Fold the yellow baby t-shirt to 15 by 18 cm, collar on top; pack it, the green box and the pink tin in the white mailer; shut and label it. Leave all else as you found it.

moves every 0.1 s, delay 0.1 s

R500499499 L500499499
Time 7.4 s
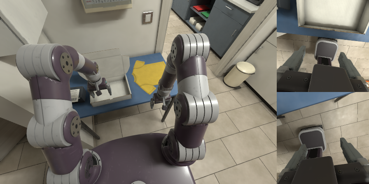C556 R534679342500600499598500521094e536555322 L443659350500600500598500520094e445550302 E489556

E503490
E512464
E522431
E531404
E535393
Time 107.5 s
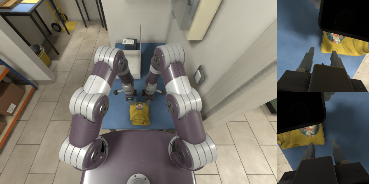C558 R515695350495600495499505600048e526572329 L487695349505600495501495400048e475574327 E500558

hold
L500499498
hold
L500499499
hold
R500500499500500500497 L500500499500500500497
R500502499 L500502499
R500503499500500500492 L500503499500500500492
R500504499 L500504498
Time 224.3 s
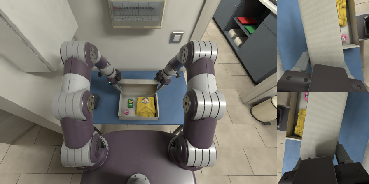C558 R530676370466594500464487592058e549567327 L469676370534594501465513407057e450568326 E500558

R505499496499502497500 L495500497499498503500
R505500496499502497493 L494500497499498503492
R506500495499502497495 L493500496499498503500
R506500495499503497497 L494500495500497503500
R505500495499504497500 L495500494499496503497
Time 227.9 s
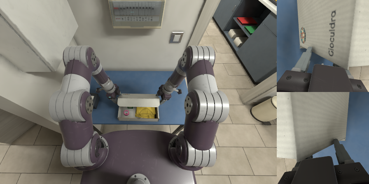C558 R536693352476597500482496598060e549572326 L463693352524597500483504402060e450572326 E500558

R499509496500501500504 L500509496500500500504
R500510497 L500510497
R500509498500500500500 L501510498
R500509498 L501509498
R500508499500500500504 L501508498500500500504
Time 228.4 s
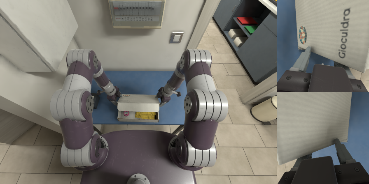C558 R536699350476597500482496598064e549577328 L463699351524597500482505402065e450577327 E500558

R500508499 L500508498
R499508498500500500503 L500508498500500500503
R499508499 L500508499
R499507499 L500508500
R500506499500499500500 L501507499
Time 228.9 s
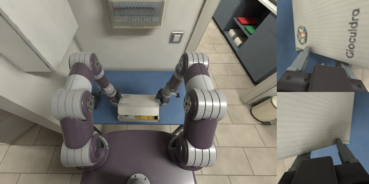C558 R536703351476597500482495598072e549581329 L463703351524597501482505402072e450581328 E500558

R500505499500499500503 L501506499499500500503
R500504499 L501504499
R499503499 L501503499
hold
hold
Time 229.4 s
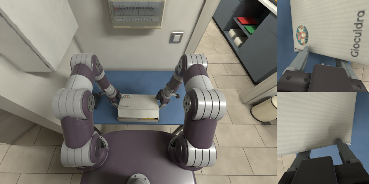C558 R536705351476597501481495598076e549582329 L463705351524597500482505402075e450583329 E500558

hold
R500501498499500500497 L500501500500502499497
R500501497
R500503497500500500497 L500502499500501500497
R500504497500500500496 L500504499500501501497
R500504498 L500504499500501500500
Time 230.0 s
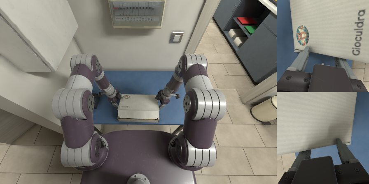C558 R536706350476597501481494598071e550583329 L463706351524597500479506402071e450584329 E500558

R500504499499500500500 L501503500
R500503500 L501503501499500500500
R500502502499500500500 L501502503
R500502505 L501501505
R500502507 L501501506
